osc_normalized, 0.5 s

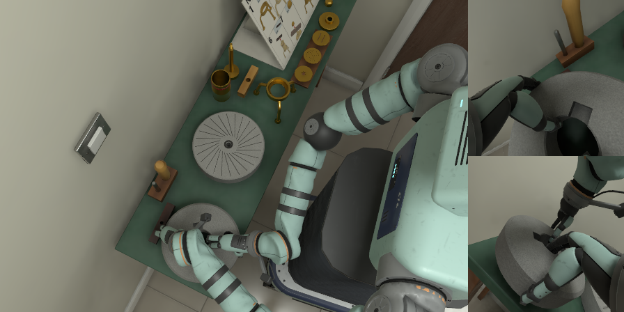R 382 174 833, 28 15 -95, 96 1 28, 71, tips 12 -12 102, 18 70 106, 4 72 105. L 497 175 836, -23 -14 -96, -97 -1 23, 67, tips 12 -13 105, 19 -93 101, 3 -93 103. Camera 309 298 2119, 9 -28 -95, -95 -31 0

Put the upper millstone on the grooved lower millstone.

[0.028, -0.230, 0.151, 0.001, -0.002, 0.266, -0.38, 0.000, 0.000, 0.000, 0.000, 0.000, 0.000, 0.000, 0.000, 0.000, 0.021, -0.128, 0.152, 0.014, 0.000, 0.265, -0.30, 0.000, 0.000, 0.000, 0.000, 0.000, 0.000, 0.000, 0.000, 0.000]
